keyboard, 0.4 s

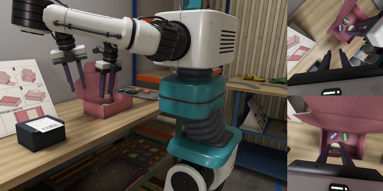R -180 262 989, -16 98 12, 58 -1 81, 44. L -272 200 863, 13 97 20, 95 -18 27, 34. Base. Camera 361, 0 26 97, 100 -1 0

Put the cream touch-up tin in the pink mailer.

R> a4 s5 q1 x5
